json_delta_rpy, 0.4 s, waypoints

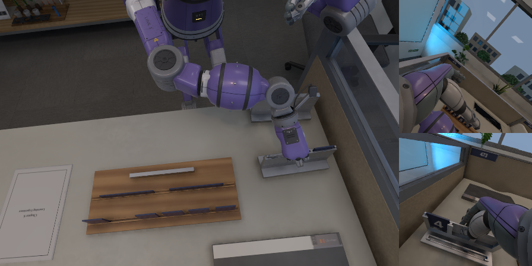R 629 177 87, 4 34 -94, 99 -13 0, 0, tips 14 40 124, 24 53 125, 6 54 126, -10 42 56. L 473 45 505, 41 -85 -34, -89 -45 7, 96, tips 15 12 123, 21 -106 124, 4 -106 125, -13 -107 122. Base. Camera 831 -124 729, -47 4 -88, 20 98 -7

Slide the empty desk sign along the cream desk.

{"right": {"position": {"x": 0.2, "y": 0.2, "z": -3.1}, "rotation": {"roll": 0.1, "pitch": -0.1, "yaw": 0.0}, "thumb": {"thumb_x": 1.1, "thumb_y": 5.1, "thumb_z": -2.0}, "index": {"index_x": -1.0, "index_y": -1.9, "index_z": -1.0}, "middle": {"middle_x": 0.0, "middle_y": -3.0, "middle_z": -2.0}, "ring": {"ring_x": 0.0, "ring_y": 0.0, "ring_z": -0.1}}, "left": {"position": {"x": -0.7, "y": -0.1, "z": 0.2}, "rotation": {"roll": 0.0, "pitch": -0.1, "yaw": 0.0}}, "base": {"forward": 0.0, "left": -0.7, "turn_left": 0.1}}
